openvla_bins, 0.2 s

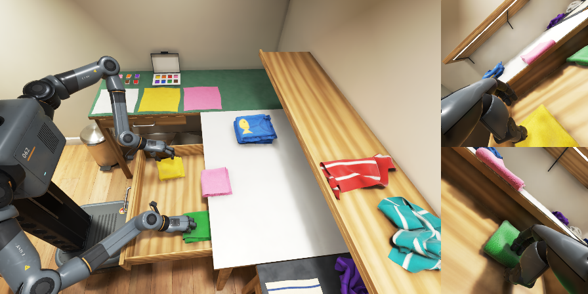R -165 377 1008, 14 61 78, 98 -19 -2, 38, tips 16 20 123, 26 74 124, 6 74 125, -13 40 67. L -291 57 1128, 25 58 78, -96 27 11, 56, tips 17 -10 123, 27 -83 124, 6 -82 125, -13 -40 66. Base. Camera 1721, 5 -64 -77

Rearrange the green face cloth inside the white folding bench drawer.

132 127 129 128 130 126 102 128 128 128 128 128 128 128 128 128 128 128 128 128 128 128 128 128 128 149 128 128 128 128 128 128 128 128 128 128 128 128 128 128 128
